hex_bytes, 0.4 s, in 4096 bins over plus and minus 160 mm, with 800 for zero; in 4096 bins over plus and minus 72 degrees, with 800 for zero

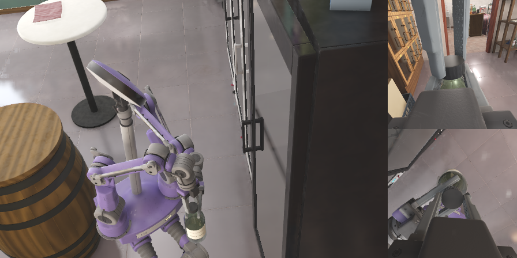R -156 1410 1042, 2 100 2, -67 3 -74, 40. L -158 1444 1024, -6 16 -98, -100 -2 6, 36. Camera 2464, -7 69 72, 99 11 0

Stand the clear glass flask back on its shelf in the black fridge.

80180A7FB8008042E7FE68177FD7F7802802805FFF
